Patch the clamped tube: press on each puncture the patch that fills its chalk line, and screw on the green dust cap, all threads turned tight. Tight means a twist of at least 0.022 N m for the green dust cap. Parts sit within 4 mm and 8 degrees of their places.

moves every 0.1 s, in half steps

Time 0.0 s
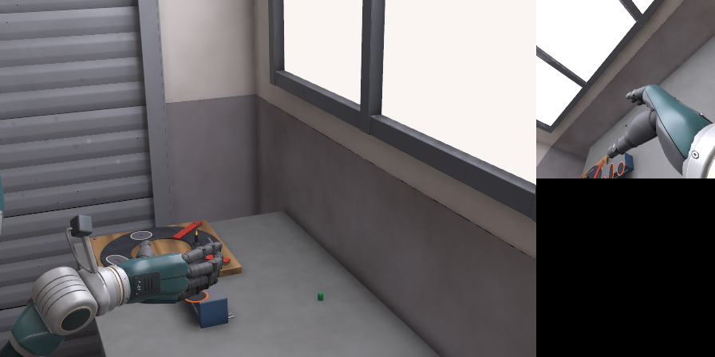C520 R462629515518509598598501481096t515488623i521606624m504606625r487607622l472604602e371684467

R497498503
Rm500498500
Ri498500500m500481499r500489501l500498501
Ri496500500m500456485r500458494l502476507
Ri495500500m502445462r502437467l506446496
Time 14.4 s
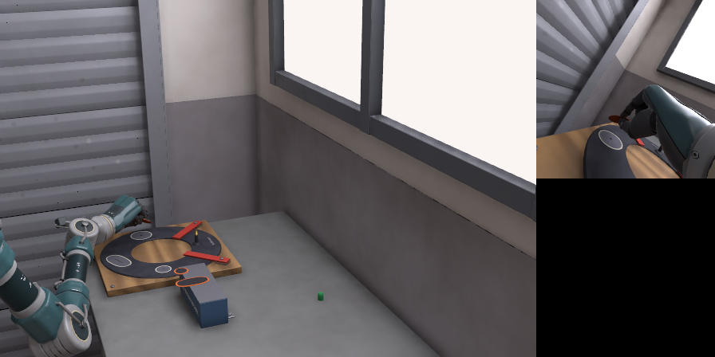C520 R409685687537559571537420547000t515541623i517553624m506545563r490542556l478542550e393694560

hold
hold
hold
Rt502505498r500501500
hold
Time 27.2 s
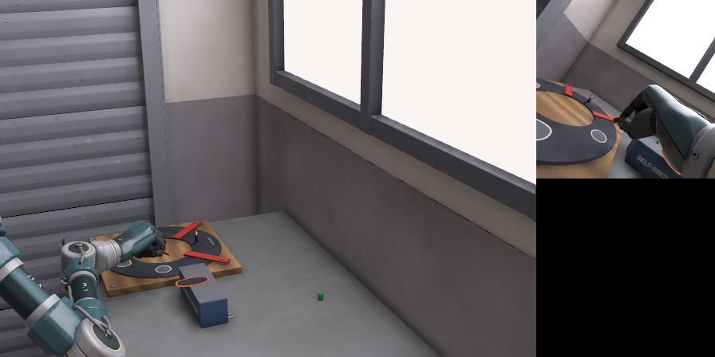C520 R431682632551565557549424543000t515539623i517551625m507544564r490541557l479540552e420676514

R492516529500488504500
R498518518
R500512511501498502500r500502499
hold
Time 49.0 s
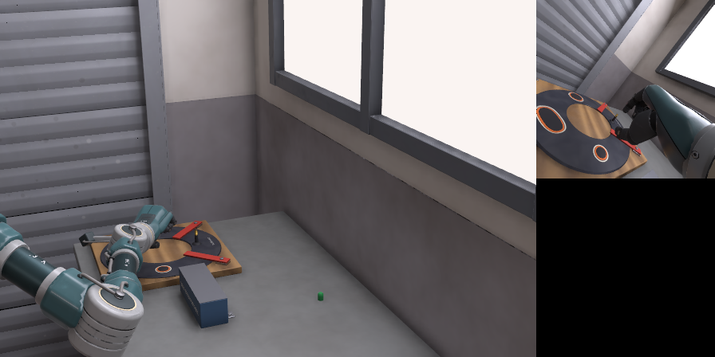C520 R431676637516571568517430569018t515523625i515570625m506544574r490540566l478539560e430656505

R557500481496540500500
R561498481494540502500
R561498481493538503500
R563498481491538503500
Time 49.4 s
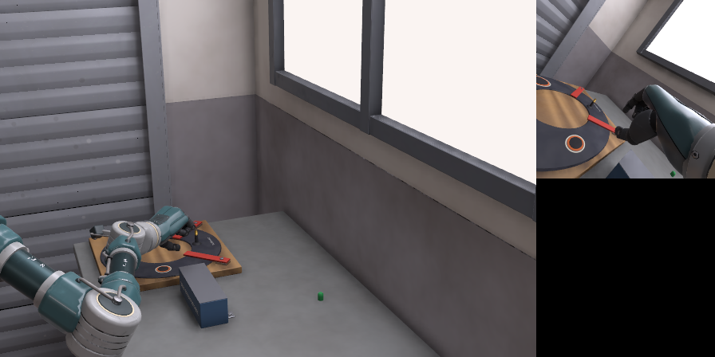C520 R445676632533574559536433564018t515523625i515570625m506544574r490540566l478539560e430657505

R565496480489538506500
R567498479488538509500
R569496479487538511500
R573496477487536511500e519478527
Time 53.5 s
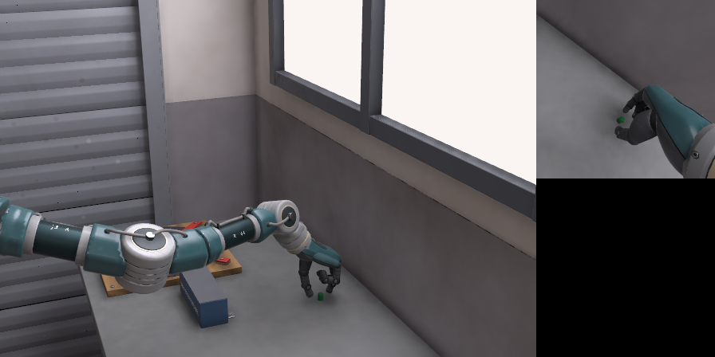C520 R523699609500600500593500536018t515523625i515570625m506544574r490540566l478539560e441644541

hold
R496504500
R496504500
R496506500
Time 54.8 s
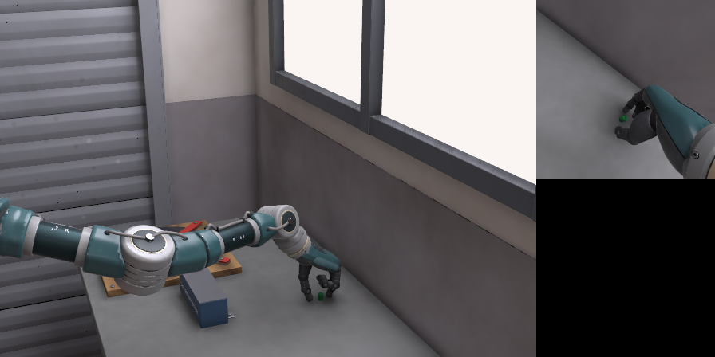C520 R523701609500600500593500536018t515524625i515570625m506544574r490540566l478539560e441645541

hold
R496498500
hold
Rt500499501i500499500
R500498500t500503501i500495500
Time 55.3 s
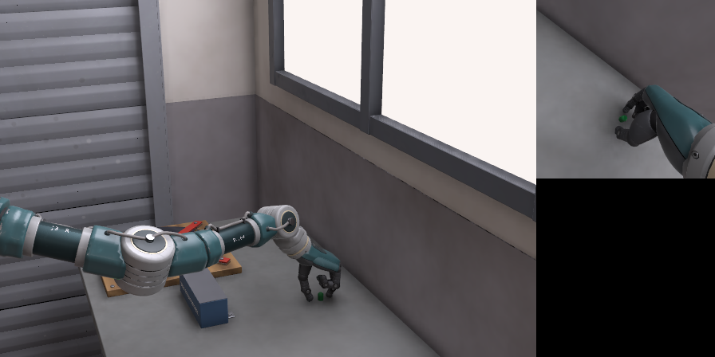C520 R523701609500600500593500536018t515523624i515570625m506544574r490540566l478539560e441645541

R502498499t500504500
Rt500506500i500495500
Rt500505500i500495500
R497498499t500504500i500495500
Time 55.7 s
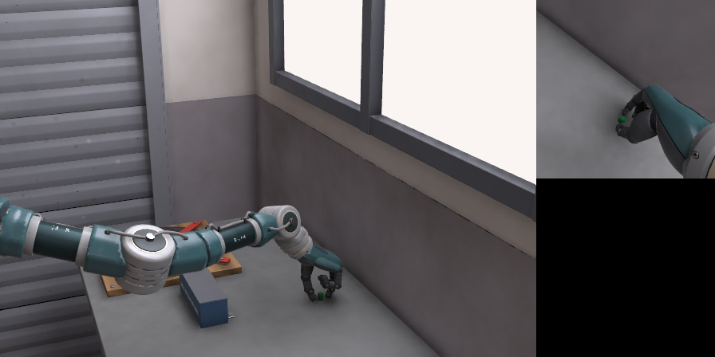C520 R523701608500600500593500536010t515529625i516564626m506544574r490540566l478539560e441645542

Rt500504500i500495500
Rt499505500i500495500
R496498501t500505500i501495500
Rt500505500i501494500
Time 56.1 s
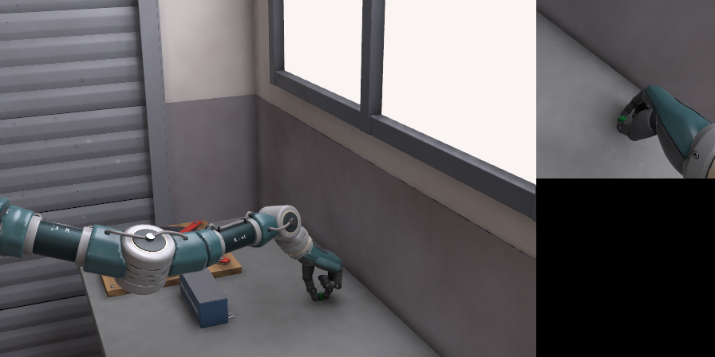C520 R523701608500600500593500536003t515533625i516559626m506544574r490540566l478539560e441645541

R496498501t500503499i500496499
R494484502t501505498i501495498m500500498r500500497l501500498
R493464503m501500497
R491436505r500500497l501500497
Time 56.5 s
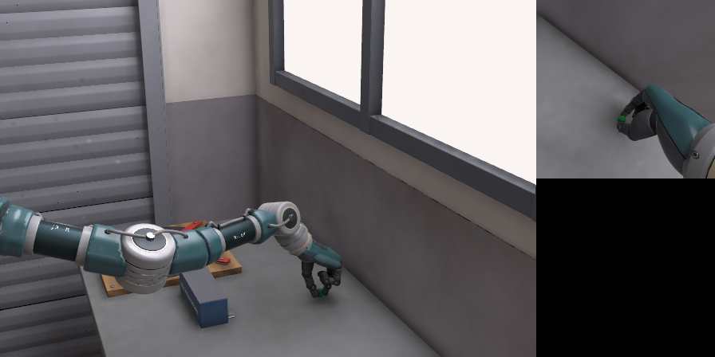C520 R523698609500600500593500536002t515534624i516557626m506544572r490540564l479539558e441644541

R488414507500498500500m500500497r500500497
R477404517500490500500
R461408532500482500500t500504499m500500497r500501498l500501498
R443434547500478500500
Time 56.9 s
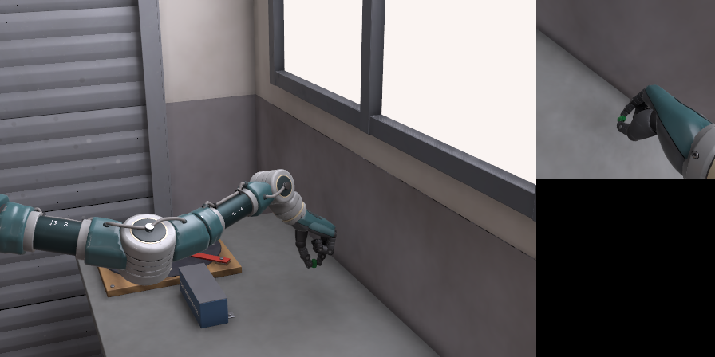C520 R519680612500600500591500542002t515534624i516557626m506544569r490540561l479540556e443638538

R429462561500478500500e503486503
R419488569498478501500e500498511
R416498572498478501500
R414504573500476500500
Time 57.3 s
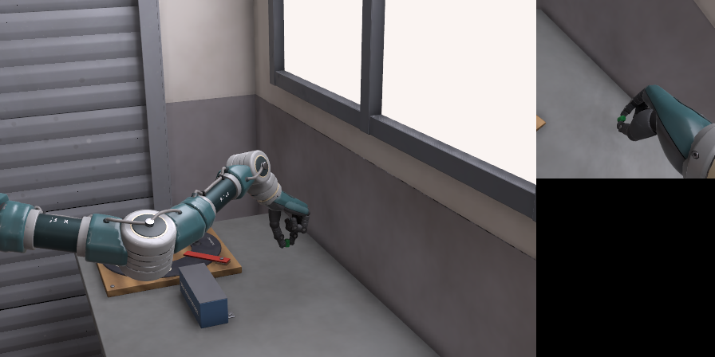C520 R503675625500600499583500555002t515534624i517557626m507544568r490541560l479540555e443637539

R415504570500476500500
R415504570501478502500
R416504572501478502500
R416504572500478500500e494504536
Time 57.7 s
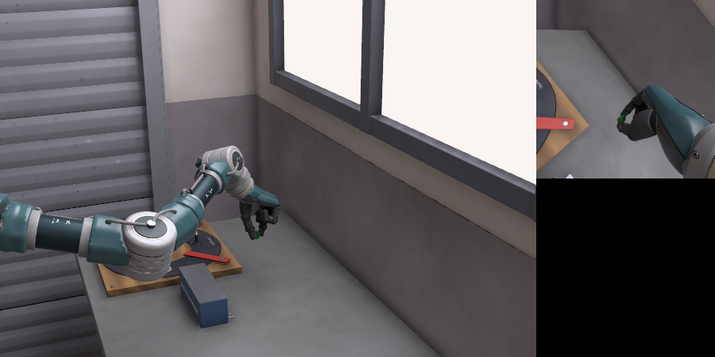C520 R488676638500600500575500567002t515534624i517557626m507544568r490541560l479540555e442640545

R415504570500476500500e493504539
R415504570500476500500e491506544
R415506570500478500500e488508549
R417504569500478500500e488502549
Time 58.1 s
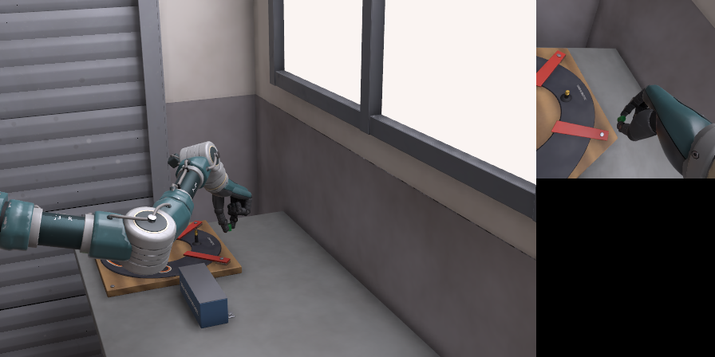C520 R469678654500600500561500579002t515534624i517557626m507544568r490541560l479540555e440641554

R420502566500478500500
R429502561500480500500
R439504553500484500500
R448504543500488500500t502504499
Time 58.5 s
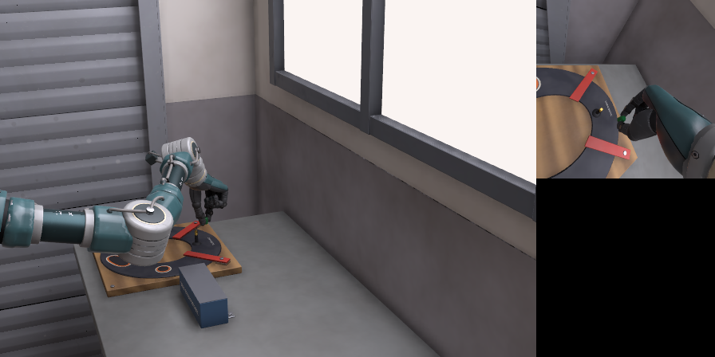C520 R454678667500600499549500587002t515534624i517557626m507544568r490541560l479540555e437642563

R458502535
R467502525
R473500519
R483500511
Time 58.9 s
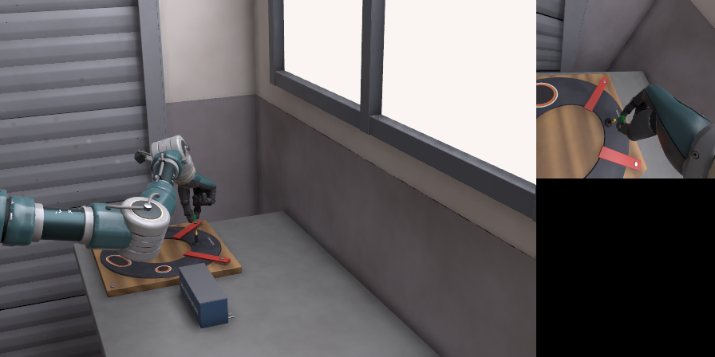C520 R447679672500600499547500588002t517534624i517557626m507544568r490541560l479540555e435642568

hold
hold
hold
hold
R504508500
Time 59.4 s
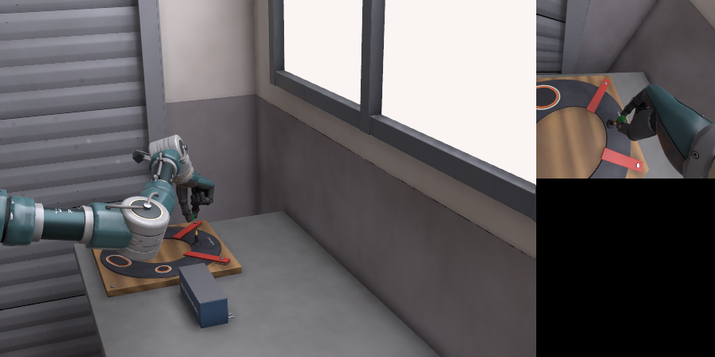C520 R447679673500600500547500588002t517534624i517557626m507544568r490541560l479540555e434642569

R509516501
R511520500t499504499
R506518500
R503516501
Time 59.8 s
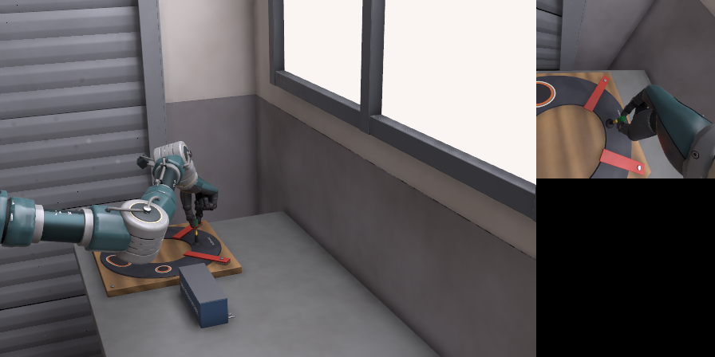C520 R449683673500600500547500588002t516534624i517557626m507544568r490541560l479540555e434644569

R500512500
hold
hold
R498500501
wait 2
R496502500
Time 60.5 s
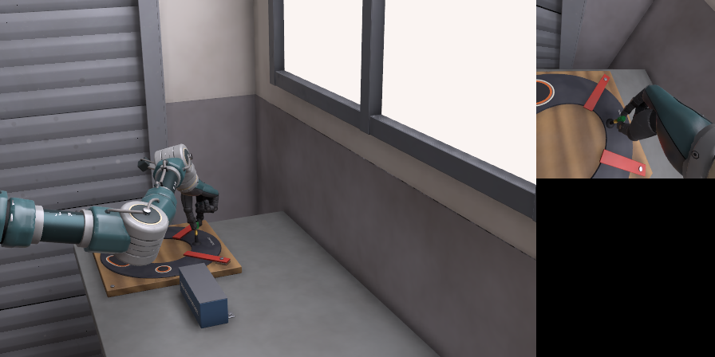C520 R449684673500600500547500588002t515534624i517557626m507544568r490541560l479540555e434645569

R496504500
R496506500
R498506501
R498506501
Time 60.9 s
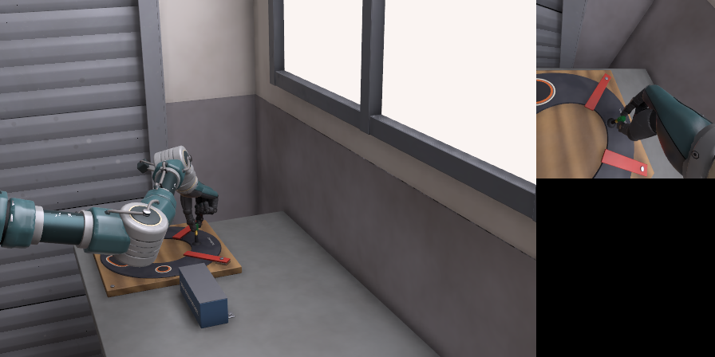C520 R449685673500600500547500588002t515534624i517557626m507544568r490541560l479540555e433645569

R498506501
R497506499
R497506499
R498504501
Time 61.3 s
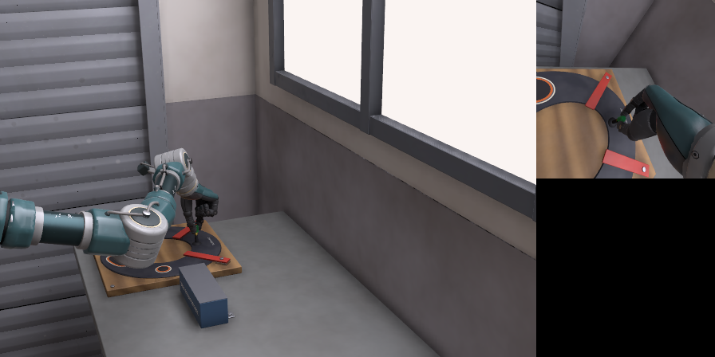C520 R449687673500600500547500588002t515534624i517557626m507544568r490541560l479540555e433646569

R498504501
R498506501
R497506499t501505499
R497506499
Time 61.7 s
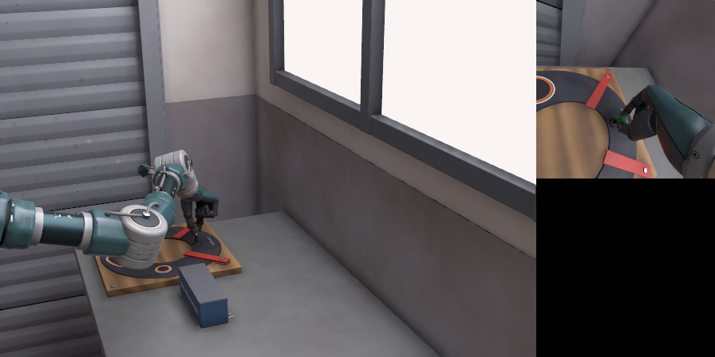C520 R449688673500600500547500588002t515534624i517557626m507544568r490541560l479540555e433647569

R498500501
R498498501
hold
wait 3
Rt501506498i500494498
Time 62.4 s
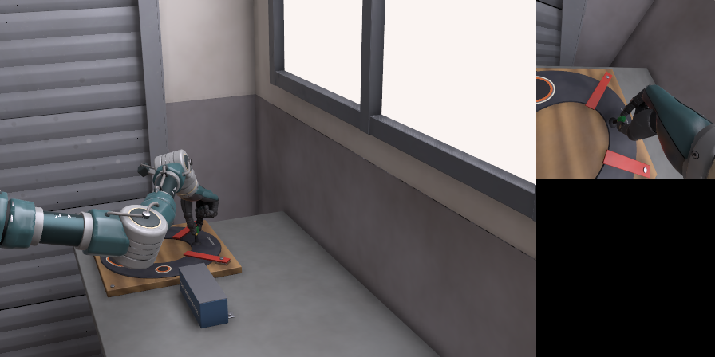C520 R449688673500600500547500588002t516534625i517557626m507544568r490541560l479540555e433646569

Rt502511497i501490497m500500498r500501498l500500499
Rt502511496i501489496m500500497l500500498
Rt502512496i502489496m500500497r500501497
R497500499m500500497l500501498
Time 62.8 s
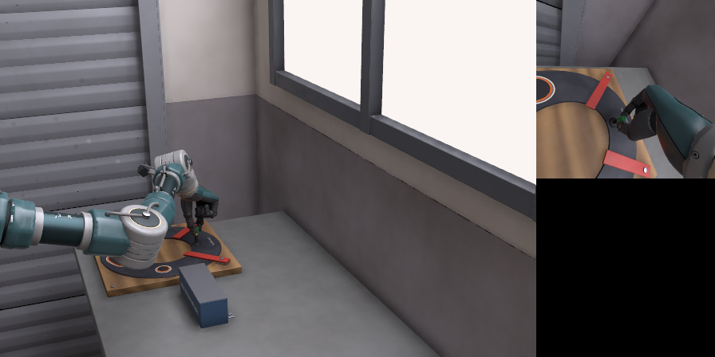C520 R449688673500600500547500588001t516534624i516556625m507544566r490542559l479540553e433646569

Rm500501498r499501498
Rt501511497m500500501r500500501l500500501
Rt500500499i500500499m500500503r500499502l500499502
Rt500495500i500505500m500499504r500499503l501499503
Rt497496500i502504500r500500503
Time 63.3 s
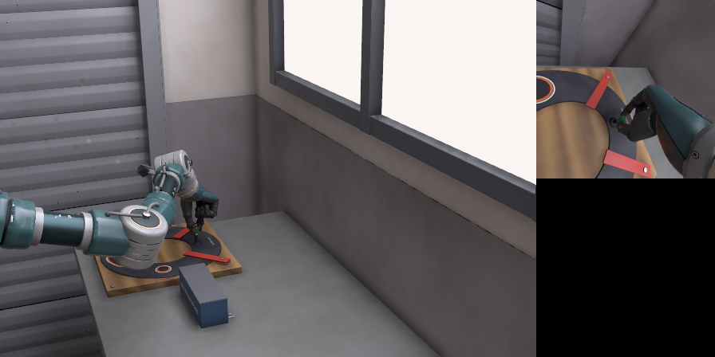C520 R449688673500600500547500588003t516533624i516558625m507544567r490541559l478540554e433647569

Rt493498500i507501500m500500503l501500502
Rt490502500i510497500r500500502
Rt491505500i509495500m500500502l500500502
Rt496507500i503494500r500499501
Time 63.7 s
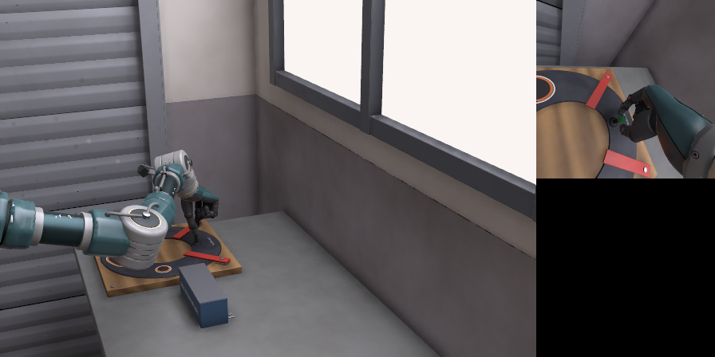C520 R449688673500600500547500588003t506532624i526558625m507544570r490542562l479540556e433647569

Rt503509499i497491498m500500501r500500501
Rt509512498i494488496r500500501
Rt511507499i495490497m500500501
Ri496491497r500500501
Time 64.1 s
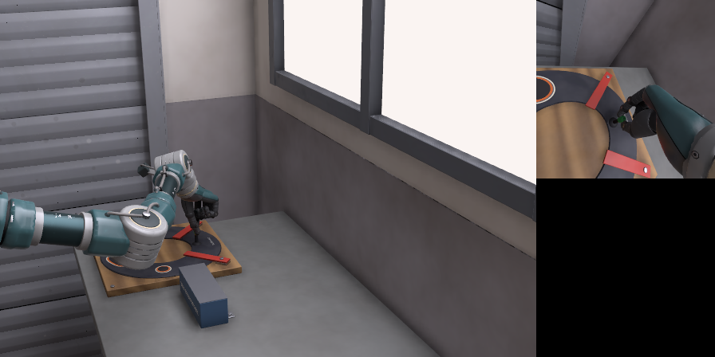C520 R449688673500600500547500588000t508538624i524553626m507544571r490541563l479540557e433647569

Rt509507498l500499501
Rt509508498i497490496m500500501
Rt509509497i496489495
Rt509510496
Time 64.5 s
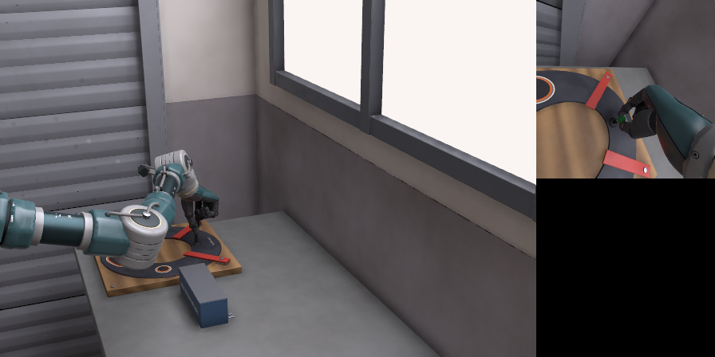C520 R449688673500600500547500588000t511536625i522555626m507544572r490541564l479539558e433647569

Rt509511496i497488495
hold
Rt507513496
Rt502499500i499500500
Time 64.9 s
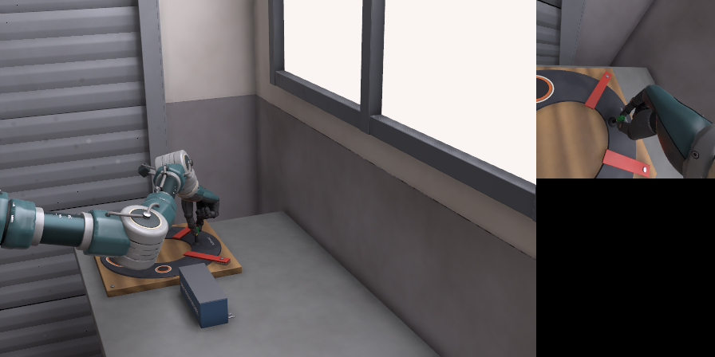C520 R449688673500600500547500588000t516535625i517556626m507544572r490541564l478539558e433647569

Rt501497500i498502500
Rt501495499i498504499
Rt499496500i500503499
Rt495498500i505501500
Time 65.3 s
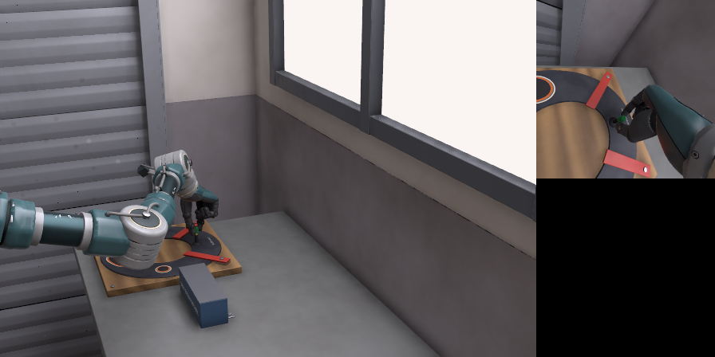C520 R449688673500600500547500588006t517530624i516560625m507544572r490541564l478539558e433647569

Rt490502500i509498500
Rt489505500i510495500
Rt493506500i506494500
Rt500508499i500493498
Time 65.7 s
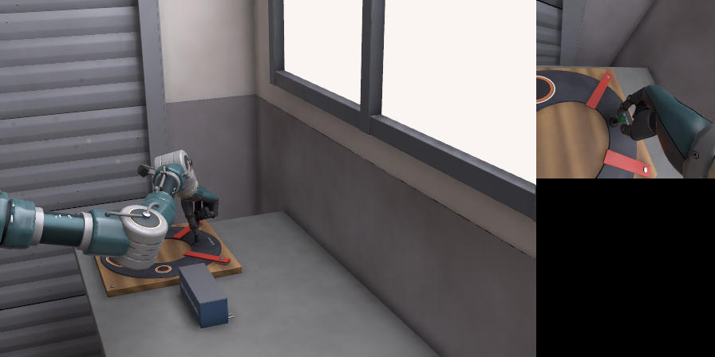C520 R449688673500600500547500588001t505534624i527556626m507544572r490541564l478539558e433647569

Rt507511499i495489497
Rt510512498i495487496
Rt510507499i496491497
Rt510507498
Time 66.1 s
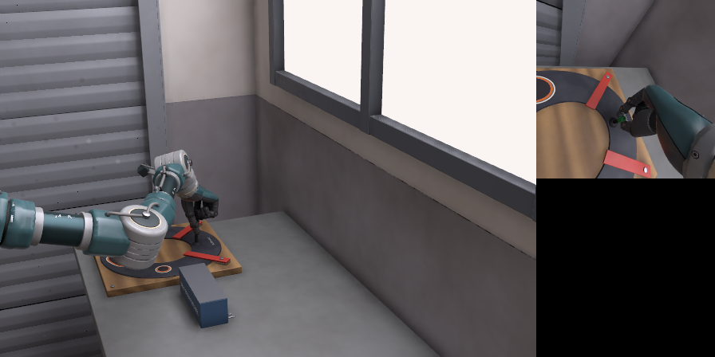C520 R449688673500600500547500588000t508538624i525553626m507544572r490541564l478539558e433647569

Ri496491496
Rt509509497i496490495
Rt508510496i496489495
Rt508511496
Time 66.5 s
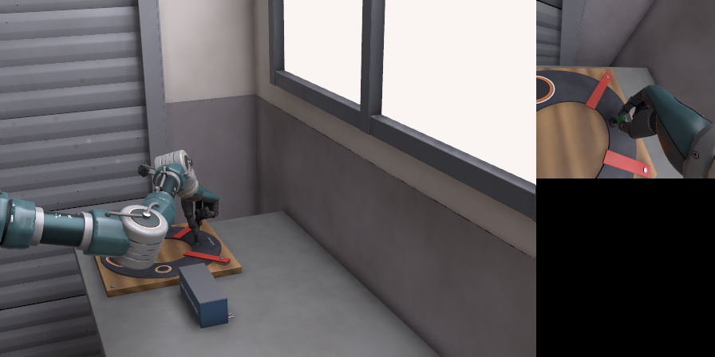C520 R449688673500600500547500588000t513535625i521556626m507544572r490541564l478539558e433647569

Rt507512495i498487495
hold
Rr500500501
Rt501499500i498501500
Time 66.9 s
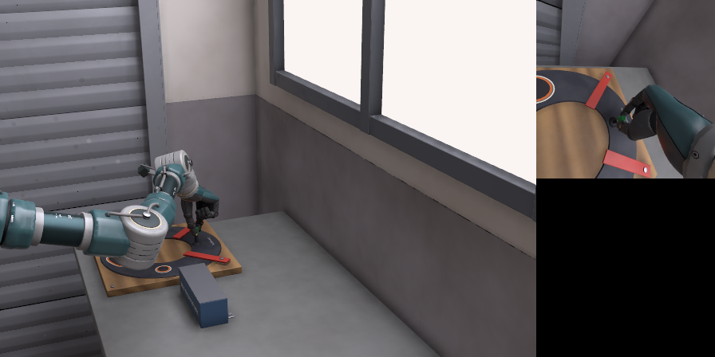C520 R449688673500600500547500588000t516535624i517556626m507544572r490541564l479539558e433647569

Rt501495500i498504500
hold
Rt497497500i503502500
Rt492500500i508500500
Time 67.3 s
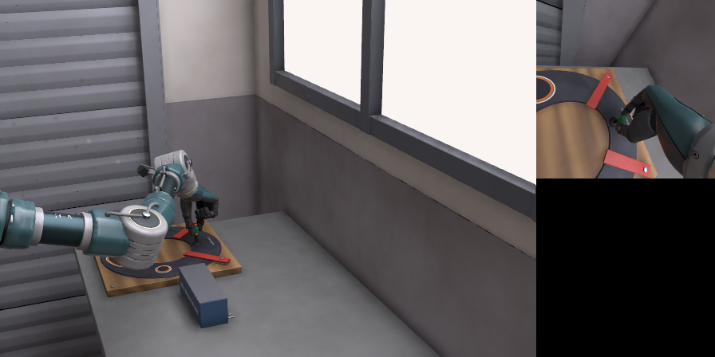C520 R449688673500600500547500588006t517530624i516560626m507544572r490541565l479539558e433647569

Rt488504500i510497500
Rt490505500i508495500
Rt497507500i502493499
Rt505510499i497490497
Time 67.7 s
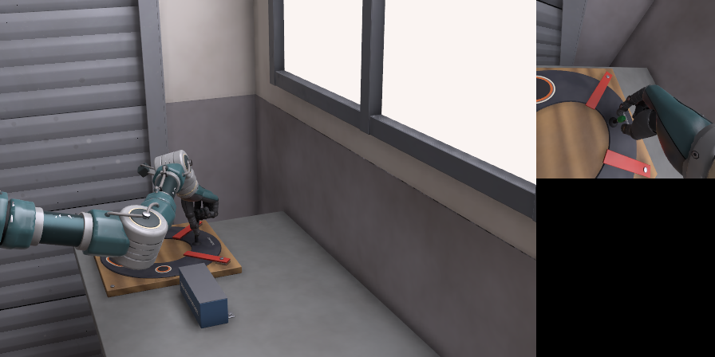C520 R449688673500600500547500588001t505534624i527556626m507544572r490541565l479539558e433647569

Rt510512498i495488496
Rt511507499i496490497
Ri496491497
Rt510507498i496491496
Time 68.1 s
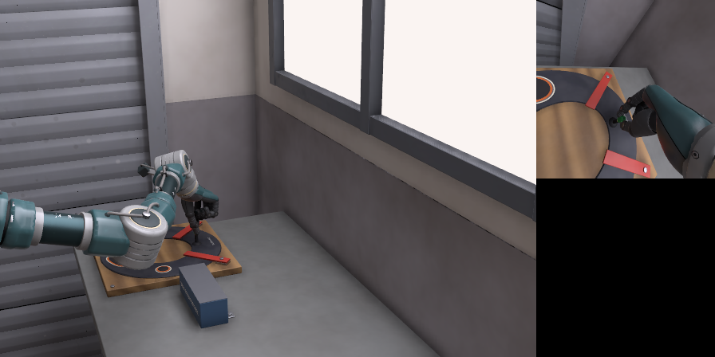C520 R449688673500600500547500588000t509538625i525554626m507544572r490541565l479539558e433647569

Rt509508497i495490495
Rt509509496
Rt509511496
Ri498488495
